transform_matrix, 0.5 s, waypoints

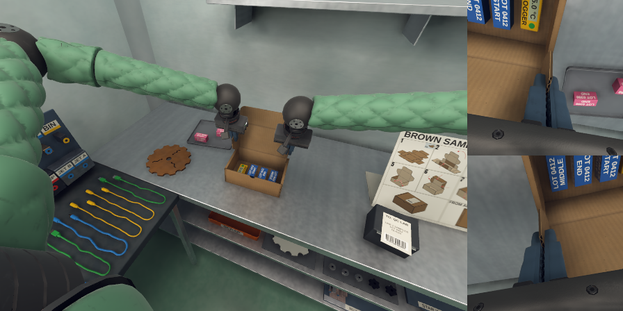R 709 13 180, 31 0 -95, 1 100 0, 2. L 721 226 179, 32 -2 -95, 8 100 0, 2. Base. Camera 142 30 658, 69 24 -69, 33 -95 0
right matrix: -0.949 0.012 0.314 0.709 0.011 1.000 -0.004 0.013 -0.314 -0.001 -0.949 0.180; gripper: 0.002
left matrix: -0.946 0.081 0.315 0.721 0.079 0.997 -0.021 0.226 -0.316 0.005 -0.949 0.179; gripper: 0.002
base: 0.000 0.000 0.000

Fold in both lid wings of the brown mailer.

right matrix: -0.817 0.079 0.571 0.684 0.073 0.997 -0.034 0.017 -0.572 0.014 -0.820 0.157; gripper: 0.000
left matrix: -0.821 0.019 0.571 0.695 0.008 1.000 -0.022 0.223 -0.571 -0.013 -0.821 0.157; gripper: 0.000
